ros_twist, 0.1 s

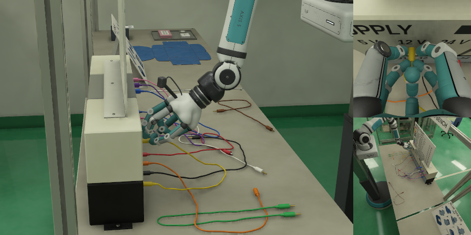R 665 235 179, 76 -1 -65, -53 -58 -62, 21, tips 0 -24 146, 23 -8 147, 4 9 145, 13 -17 93, -10 -1 145. Base. Camera 771 1524 716, -12 -93 -35, -99 13 0

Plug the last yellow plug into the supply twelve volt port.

twist: {linear: {x: -0.010, y: -0.001, z: -0.007}, angular: {x: 0.00, y: 0.00, z: 0.00}}
gripper: {position: 0.005}
thumb: {thumb_x: 0.000, thumb_y: 0.000, thumb_z: 0.000}
index: {index_x: 0.000, index_y: 0.000, index_z: 0.000}
middle: {middle_x: 0.000, middle_y: 0.000, middle_z: 0.000}
ring: {ring_x: 0.000, ring_y: 0.000, ring_z: 0.000}
little: {little_x: 0.000, little_y: 0.000, little_z: 0.000}
cmd_vel: {linear: {x: 0.000, y: 0.000}, angular: {z: 0.00}}
